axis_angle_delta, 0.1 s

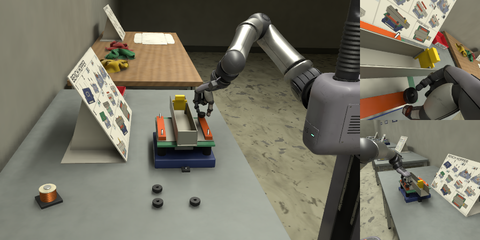R 415 -168 117, -1 1 -100, 62 -79 -1, 20, tips 12 17 104, 12 62 106, 5 37 62, -8 34 55. Base. Camera 612 885 522, -11 -92 -38, -99 10 4

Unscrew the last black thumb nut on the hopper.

position: 0.3 0.0 -0.8; rotation: -0.02 -0.01 -1.00 34.0; gripper: 2.0; thumb: 0.0 0.1 0.0; index: 0.0 0.0 0.0; middle: 0.0 0.0 0.0; ring: 0.0 0.0 0.0
base: 0.0 0.0 0.0
